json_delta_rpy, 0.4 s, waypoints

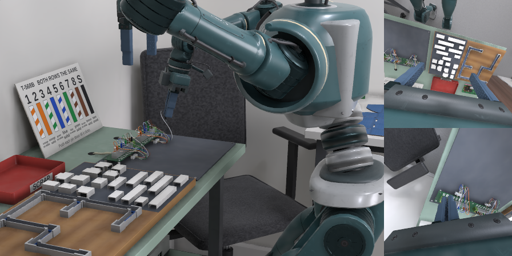R 458 -209 880, 19 15 -97, -60 80 0, 4. L 353 200 1126, 0 0 -100, 0 100 0, 110. Base. Camera -212 1418 1376, 33 -90 -29, -94 -35 1

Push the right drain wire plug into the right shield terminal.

{"right": {"position": {"x": 32.4, "y": -5.4, "z": -11.6}, "rotation": {"roll": 8.0, "pitch": -11.0, "yaw": 5.1}, "grip": 0.00}, "left": {"position": {"x": 0.9, "y": -0.5, "z": 0.0}}, "base": {"forward": -0.5, "left": -0.2, "turn_left": 0.0}}
